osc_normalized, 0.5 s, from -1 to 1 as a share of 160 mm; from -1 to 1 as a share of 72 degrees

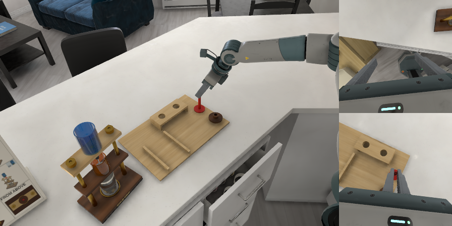R 622 -632 103, 47 2 -88, 5 -100 0, 11. L 590 258 276, 0 0 -100, 0 -100 0, 128. Base. Camera 230 130 829, 43 -58 -70, -84 -54 -7

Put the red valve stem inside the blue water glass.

[0.034, 0.207, 0.349, 0.002, 0.003, 0.046, 0.87, 0.000, 0.000, 0.000, 0.000, 0.000, 0.000, -1.00, 0.000, 0.000, 0.000]
